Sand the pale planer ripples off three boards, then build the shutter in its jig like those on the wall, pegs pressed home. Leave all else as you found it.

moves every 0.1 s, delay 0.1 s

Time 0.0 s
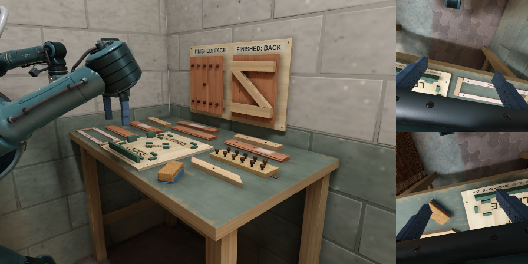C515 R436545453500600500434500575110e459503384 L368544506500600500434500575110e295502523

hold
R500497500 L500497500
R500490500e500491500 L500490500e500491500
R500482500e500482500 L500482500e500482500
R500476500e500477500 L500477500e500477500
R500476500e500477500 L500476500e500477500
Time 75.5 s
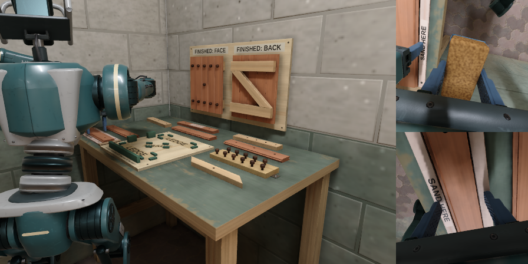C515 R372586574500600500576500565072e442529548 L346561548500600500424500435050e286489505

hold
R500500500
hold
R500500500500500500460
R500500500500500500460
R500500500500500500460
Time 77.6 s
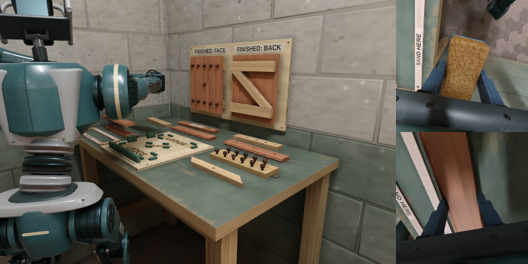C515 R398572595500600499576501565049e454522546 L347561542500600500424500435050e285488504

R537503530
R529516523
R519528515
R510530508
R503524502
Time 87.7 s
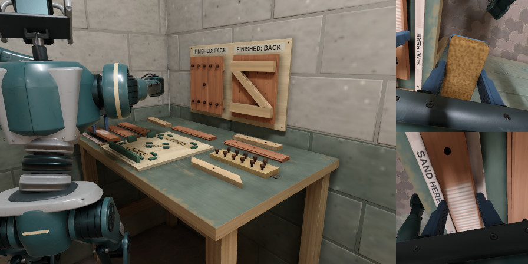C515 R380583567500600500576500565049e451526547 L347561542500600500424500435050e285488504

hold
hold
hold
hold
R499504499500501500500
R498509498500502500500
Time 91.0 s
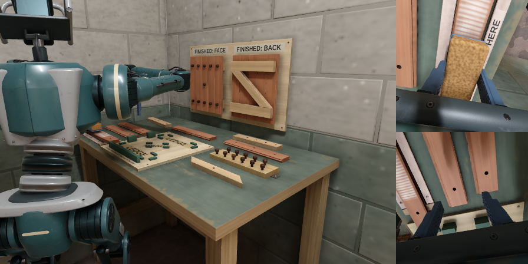C515 R418565574499600500577500564066e481519535 L366581580500600500424500435050e318509525

hold
L500507499
hold
hold
L512507486
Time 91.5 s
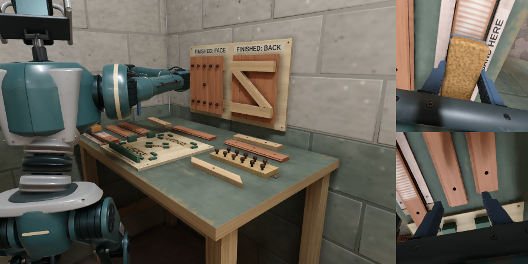C515 R418565574500600500577500564066e481519535 L366583581501600499424501435051e318511525

L523507472
L530507464
L525507469e507491499
L507507490
L486508515
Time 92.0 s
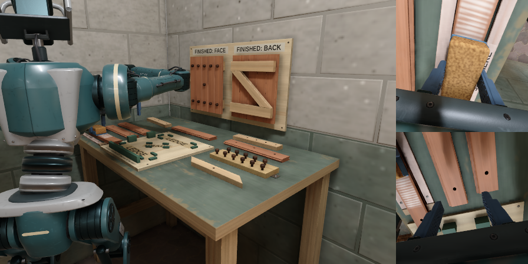C515 R418564574500600500577500564066e481519535 L376583569500600501424500435051e319506524

L472508531
L473507529
L493506505
L514505480
L527505466
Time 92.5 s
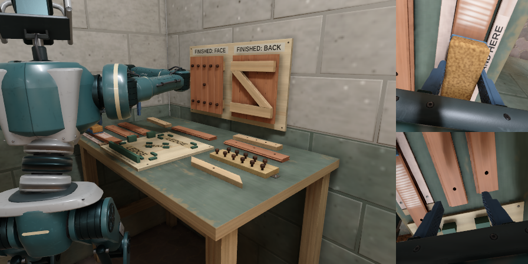C515 R418565574500600500577500564066e481519535 L369583577500600501424501435050e318508525

L526506469
L507507491
L486507515
L472508531
L473507529
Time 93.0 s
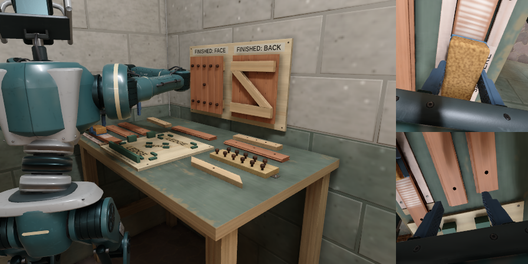C515 R418565574500600500577500564066e481519535 L372583574500600501424501435050e318509525

L493506505e500502500
L514505481
L527505467
L526506468
L507506491
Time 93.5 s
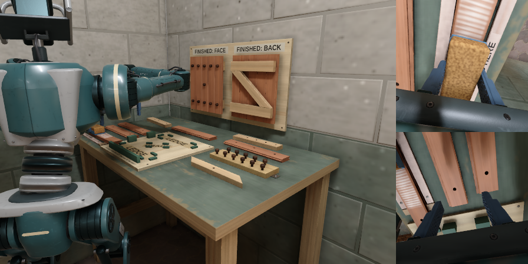C515 R418564574500600500577500564066e481519535 L375583571500600501424500435050e319506524

L486507515
L472507531
L473506529
L493506506
L515505481
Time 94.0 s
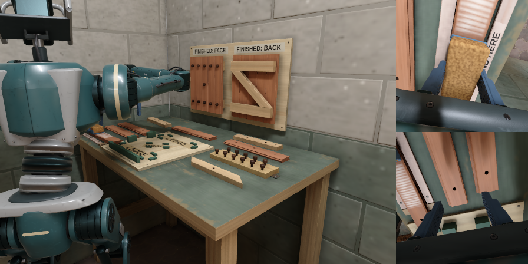C515 R418565574500600500577500564066e481519535 L368584579500600501424501435050e318510525

L527505466
L526505468e506492499
L506506491e503498500
L486507515
L472507531
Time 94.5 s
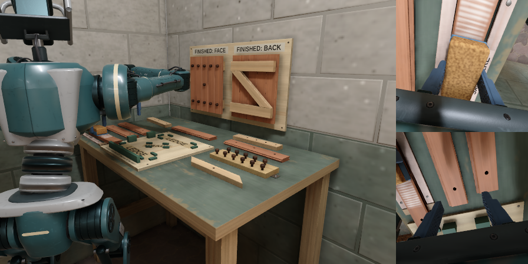C515 R418564574500600500577500564066e481519535 L376583569500600501424500435051e319506524

L473506530
L494505505
L515505481
L527505468
L525505469
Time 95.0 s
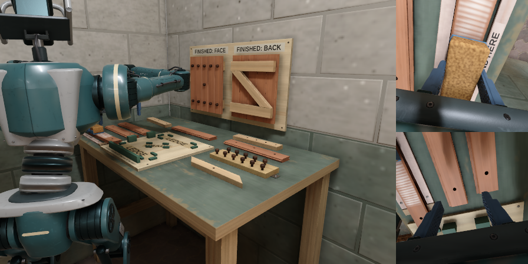C515 R418565574500600500577500564066e481519535 L370583575501600500424501435050e318509525

L506506491
L486507516
L473507531
L473506529
L492505506
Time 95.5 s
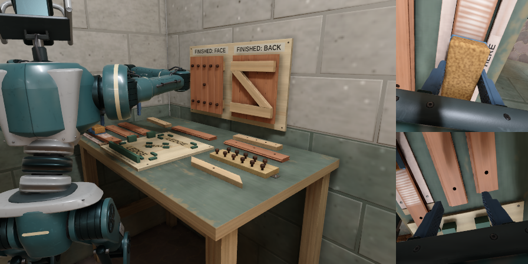C515 R418565574500600500577500564066e481519535 L369584577501600500424501435050e318510525

L514505481e503492499
L527505467
L526505469
L507506491
L485507516
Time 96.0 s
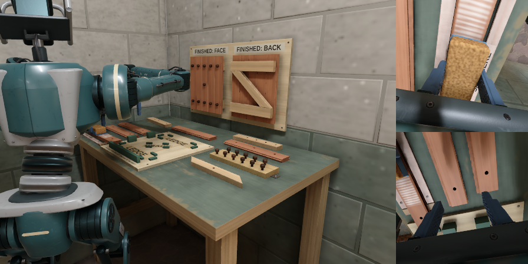C515 R418564574500600500577500564066e481519535 L376583569501600500424500435050e319506524

L472507531
L473506530
L494505505
L515505481
L527505468
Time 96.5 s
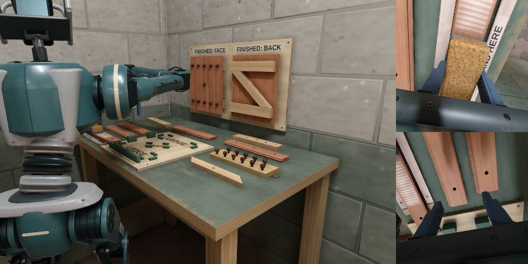C515 R418565574500600500577500564066e481519535 L369584577501600500424501435050e318509525

L526505469
L506506491
L485507516
L472507531e498509502
L473506529
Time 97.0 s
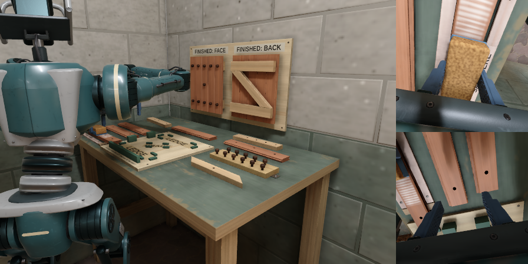C515 R418564574500600500577500564066e481519535 L374583572501600500424501435051e318508524

L493505506
L515505481
L527505467
L526505469
L506506492
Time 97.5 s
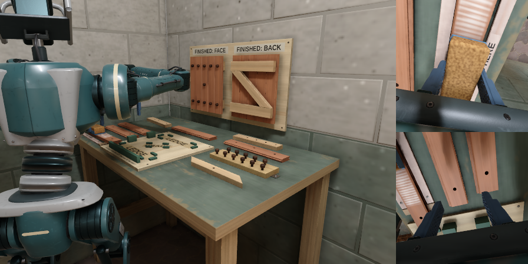C515 R418564574500600500577500564066e481519535 L375583570501600500424500435050e319507524

L485507516
L472507531
L473506530
L493505506
L515505481
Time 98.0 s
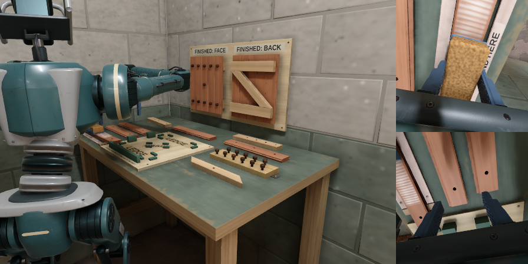C515 R418565574500600500577500564066e481519535 L368584578501600500424501435050e318510525

L527505467
L526505469e507489498
L506506492
L485507516
L472507531
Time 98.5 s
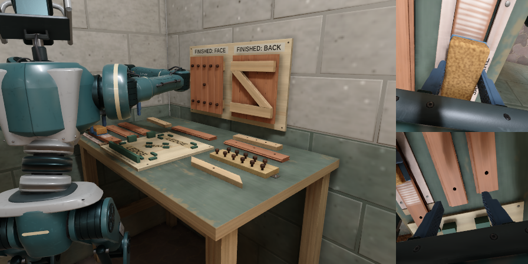C515 R418564574500600500577500564066e481519535 L376583569501600500424500435051e319506524

L471506532
L482505520
L493505507
hold
hold
